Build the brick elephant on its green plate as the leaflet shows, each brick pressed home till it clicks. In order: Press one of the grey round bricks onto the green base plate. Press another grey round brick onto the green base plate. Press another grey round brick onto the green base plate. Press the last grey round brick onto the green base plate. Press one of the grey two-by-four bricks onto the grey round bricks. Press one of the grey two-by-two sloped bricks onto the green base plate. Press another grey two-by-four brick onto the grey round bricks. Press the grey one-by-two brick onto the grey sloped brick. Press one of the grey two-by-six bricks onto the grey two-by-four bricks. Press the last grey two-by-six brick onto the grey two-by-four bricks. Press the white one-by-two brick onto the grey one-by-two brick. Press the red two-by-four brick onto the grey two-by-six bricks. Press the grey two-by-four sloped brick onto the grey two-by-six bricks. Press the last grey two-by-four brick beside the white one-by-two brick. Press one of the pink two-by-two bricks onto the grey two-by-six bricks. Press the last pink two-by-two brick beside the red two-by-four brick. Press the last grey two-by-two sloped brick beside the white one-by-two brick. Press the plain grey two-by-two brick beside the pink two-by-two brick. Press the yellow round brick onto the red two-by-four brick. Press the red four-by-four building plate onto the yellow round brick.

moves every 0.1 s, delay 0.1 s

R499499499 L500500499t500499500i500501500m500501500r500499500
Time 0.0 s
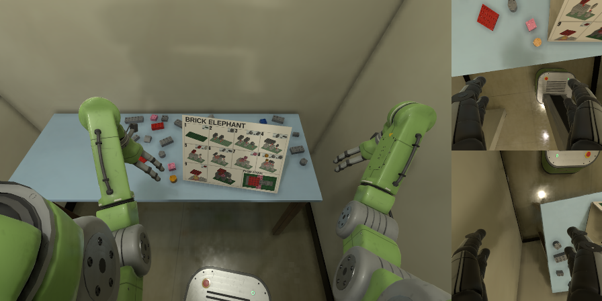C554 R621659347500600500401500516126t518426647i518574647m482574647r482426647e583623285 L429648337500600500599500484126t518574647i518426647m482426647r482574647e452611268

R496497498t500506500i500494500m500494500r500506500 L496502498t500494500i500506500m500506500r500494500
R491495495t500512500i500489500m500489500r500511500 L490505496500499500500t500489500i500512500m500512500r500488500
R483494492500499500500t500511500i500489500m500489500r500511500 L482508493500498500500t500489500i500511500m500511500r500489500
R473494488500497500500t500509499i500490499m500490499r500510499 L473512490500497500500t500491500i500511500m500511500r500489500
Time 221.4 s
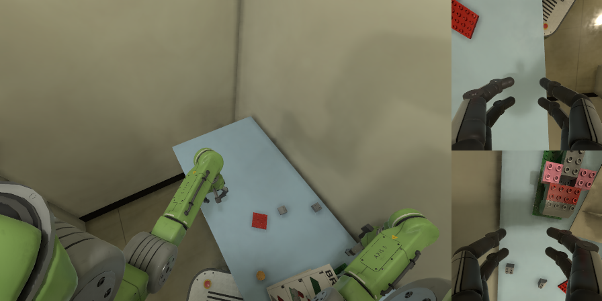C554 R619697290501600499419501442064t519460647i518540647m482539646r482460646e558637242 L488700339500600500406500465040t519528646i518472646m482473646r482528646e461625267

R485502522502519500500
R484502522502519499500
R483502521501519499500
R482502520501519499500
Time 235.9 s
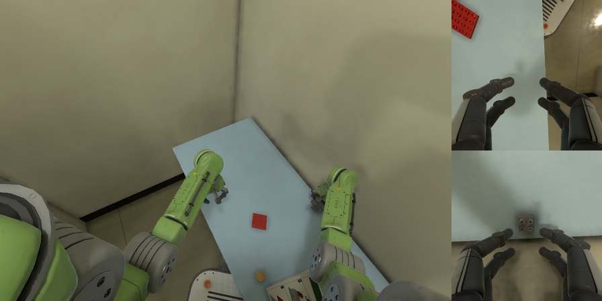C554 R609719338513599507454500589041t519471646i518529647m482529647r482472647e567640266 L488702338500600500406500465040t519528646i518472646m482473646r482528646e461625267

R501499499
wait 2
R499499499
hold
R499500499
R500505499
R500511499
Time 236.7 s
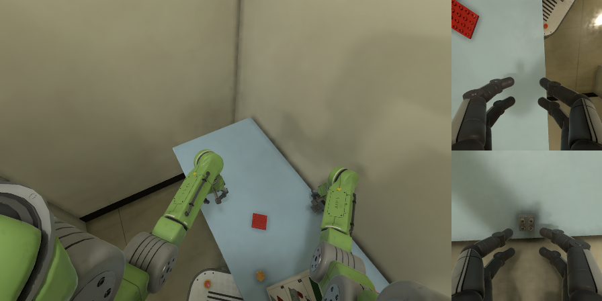C554 R609719338513599507454500589041t519471646i518529647m482529647r482472647e568640266 L488702338500600500406500465040t519528646i518472646m482473646r482528646e461625267

R499516499
R499517499
R499513499
R499507499
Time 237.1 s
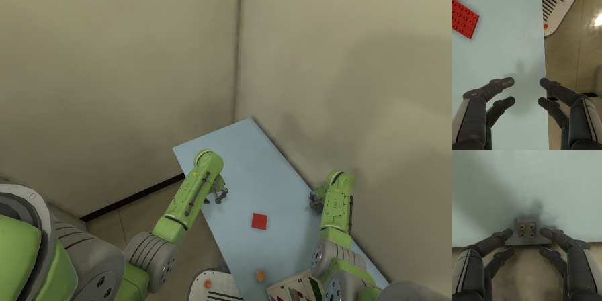C554 R609725338513599506454500589041t519471646i518529647m482529647r482472647e568640268 L488702338500600500406500465040t519528646i518472646m482473646r482528646e461625267

hold
hold
R500499499t500502501i500497500m500497500r500503500
Rt500507501i500494500m500495500r500505500
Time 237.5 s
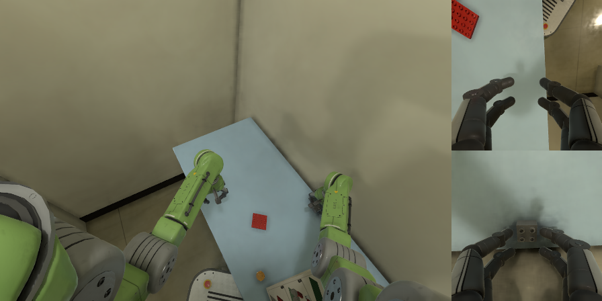C554 R609727338513599507454500589041t519471646i518529647m482529647r482472647e569640268 L488702338500600500406500465040t519528646i518472646m482473646r482528646e461625267

Rm500495500r500505500
Rt500506500i500494500m500495500r500505500
Rt500504500i500495500m500495500r500505500
Rt500502499i500498499m500499500r500501500
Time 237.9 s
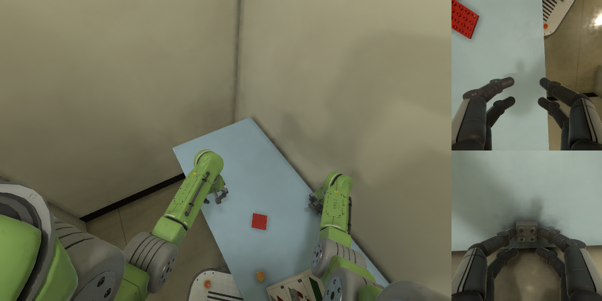C554 R609727338513599507454500589029t519478647i518523647m482523647r482478647e569640268 L488702338500600500406500465040t519528646i518472646m482473646r482528646e461625267

Rt500512495i500485494m500487495r500513495
Rt500520491i500472488m500476489r500524489
Rt500522491i500469486m500475488r500525488
Rm500485493r500515493
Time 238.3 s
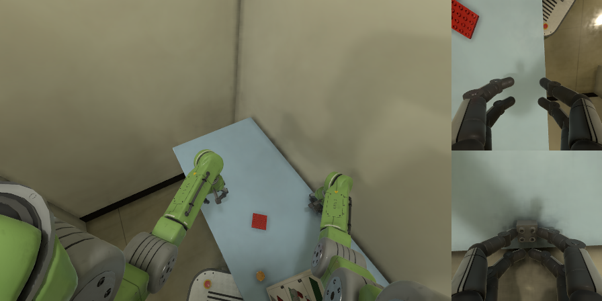C554 R609727338513599507454500589026t519480646i518522646m482506640r482494640e569640268 L488702338500600500406500465040t519528646i518472646m482473646r482528646e461625267

Rt500519493i500472489m500492497r500508497
Rt500517494i500475491m500494499r500506499
Rt500515495i500477492m500496499r500504499
R499498499t500516494i500475491m500494498r500506498
R499490499500497500500t500525488i500464482m500483490r500517490
R499481499500493500500t500528487i500461479m500480488r500520488
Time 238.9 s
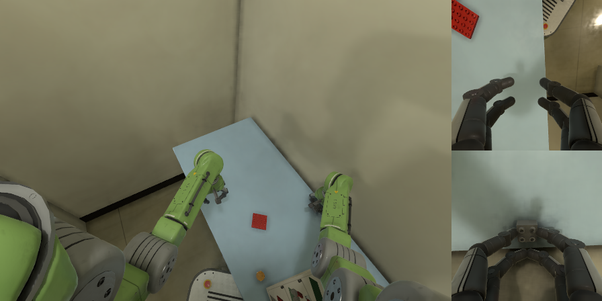C554 R609727338513599507454500589026t519480647i518522647m482506641r482494641e569640268 L488702338500600500406500465040t519528646i518472646m482473646r482528646e461625267

R499474498499491500500t500529486i500460478m500479487r500521487
R498468498499489500500m500479488
R496460496499485501500i500459478
R494454493498483501500
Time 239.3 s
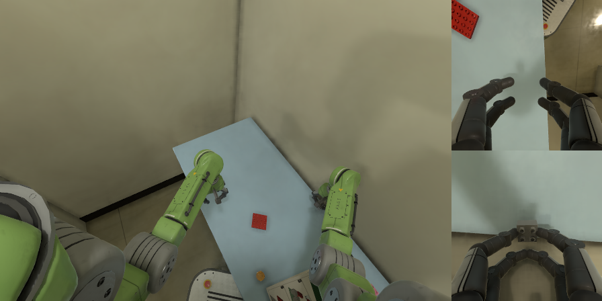C554 R609714337512599508441500580025t519481646i518522646m482505641r482495641e567640265 L488702338500600500406500465040t519528646i518472646m482473646r482528646e461625267

R493451489498482501500
R491451485498481501500
R491455478498481501500
R491460470498481501500
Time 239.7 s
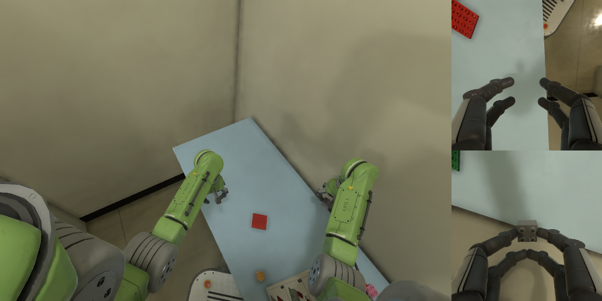C554 R606693332509599510421501561025t519481646i518522646m482505641r482495641e565639259 L488702338500600500406500465040t519528646i518472646m482473646r482528646e461625267

R495468461498481501500
R499477455499481501500
R503488451499481501500
R505496449499482501500
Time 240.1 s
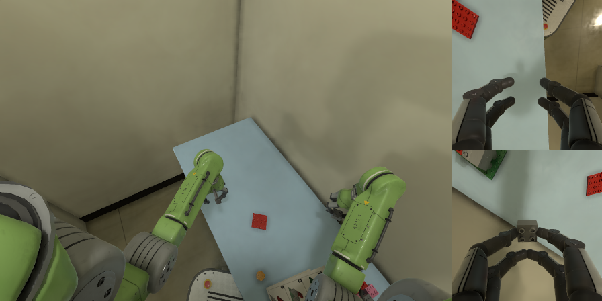C554 R604681315505599511407501536025t519481646i518522646m482505641r482495641e560638248 L488702338500600500406500465040t519528646i518472646m482473646r482528646e461625267

R508502448499481501500
R510506449499481500500
R511511450499481500500
R511515450499481500500
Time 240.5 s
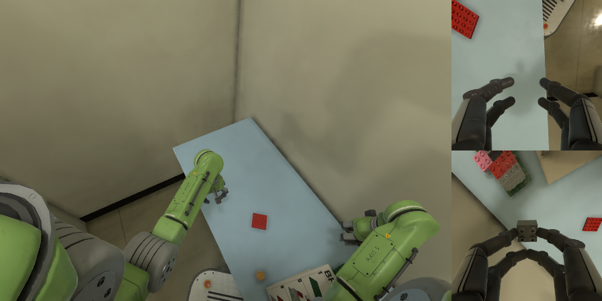C554 R608682293501599512400500509025t519481646i518522646m482505641r482495641e552637237 L488702339500600500406500465040t519528646i518472646m482473646r482528646e461625268

R512518452500481500500
R513521453500482500500
R514522454500482500500
R514522455500482499500
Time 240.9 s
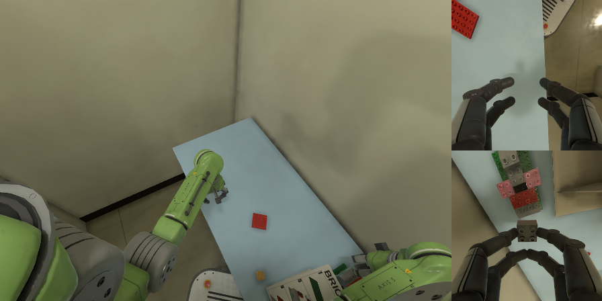C554 R614690273497599513402499481025t519481646i518522646m482505641r482495641e546637235 L489702339500600500406500465040t519528646i518472646m482473646r482528646e461625268

R512520460500484499500
R510517466500486500500
R507512474500489500500
R505507483500493499500
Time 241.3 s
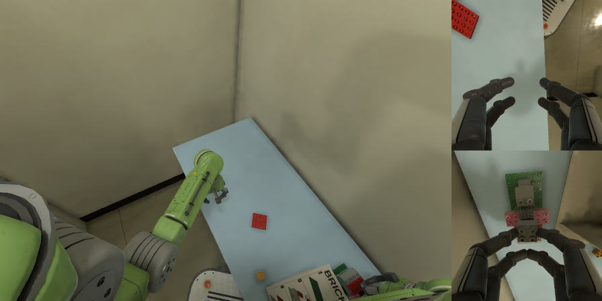C554 R619698257493599514409500459025t519481646i518522646m482505641r482495641e547637237 L488702339500600500406500465040t519528646i518472646m482473646r482528646e461625268

R502504491
hold
hold
hold
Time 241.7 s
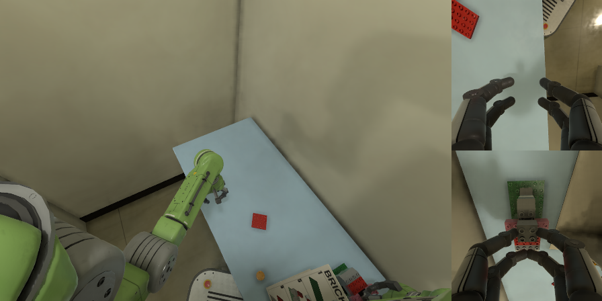C554 R620700254494599513411500455025t519481646i518522646m482505641r482495641e548637238 L488702339500600500406500465040t519528646i518472646m482473646r482528646e461625268

hold
R499501501500499500500
R499504502499499501500
R499508501
R499510500
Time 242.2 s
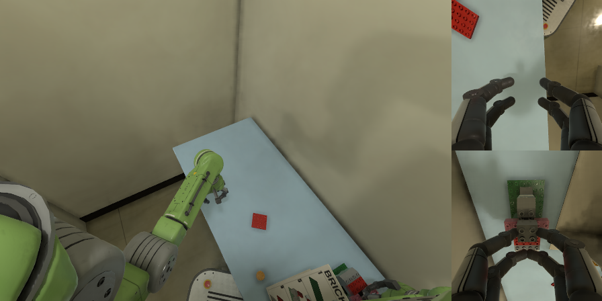C554 R620701255493599512411499454025t519481646i518522646m482505641r482495641e548637238 L488702339500600500406500465040t519528646i518472646m482473646r482528646e461625268

R500509499501500500500
R500508497
R500506497
R500504499
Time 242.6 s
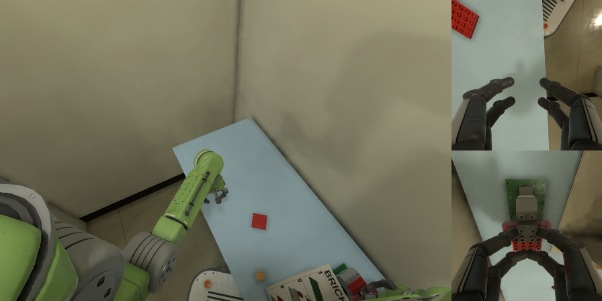C554 R620705255492599513411499454025t519481646i518522646m482505641r482495641e549638238 L488702339500600500406500465040t519528646i518472646m482473646r482528646e461625268

hold
hold
hold
hold
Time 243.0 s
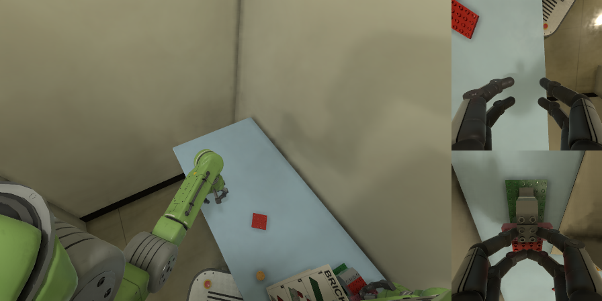C554 R620706255493599513411499454025t519481646i518522646m482505641r482495641e549639238 L488702339500600500406500465040t519528646i518472646m482473646r482528646e461625268

hold
R498500499
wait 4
R500499499
hold
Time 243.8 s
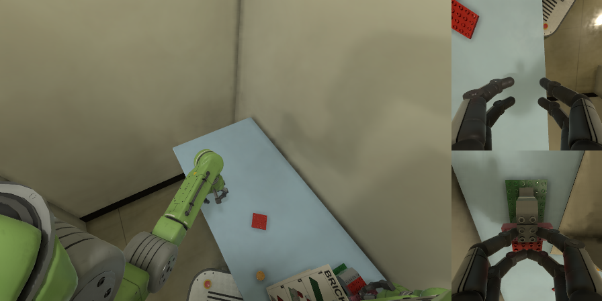C554 R620706254493599513411499454025t519481646i518522646m482505641r482495641e549639238 L488702339500600500406500465040t519528646i518472646m482473646r482528646e461625268

R500500499
hold
R499501500
R499503500
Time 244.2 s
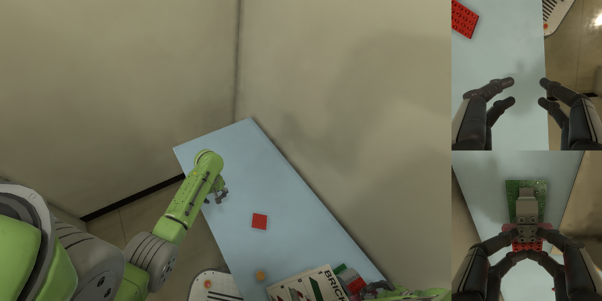C554 R620706254493599513411499454025t519481646i518522646m482505641r482495641e549639238 L488702339500600500406500465040t519528646i518472646m482473646r482528646e461625268

R498506499
R497510499
R496513499
R496511499
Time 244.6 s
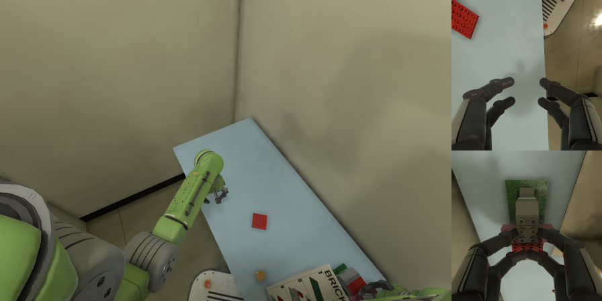C554 R621707255493599513411500454024t519481646i518522646m482505641r482495641e549639238 L489702339500600500406500465040t519528646i518472646m482473646r482528646e462626268

R496510499i500460480
R497507499
R498503499
R499501499
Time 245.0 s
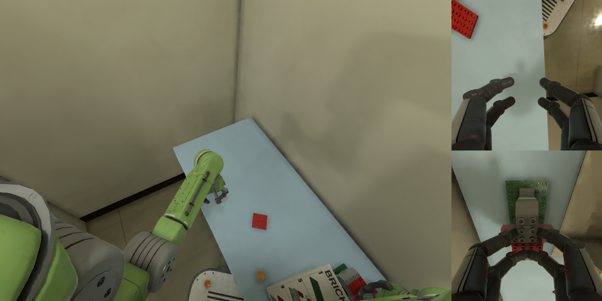C554 R621707255494599512411500454024t519481646i518522646m482505641r482495641e549639238 L489702339500600500406500465040t519528646i518472646m482473646r482528646e462625268

R499500499
R499500499
R499500499
hold
hold
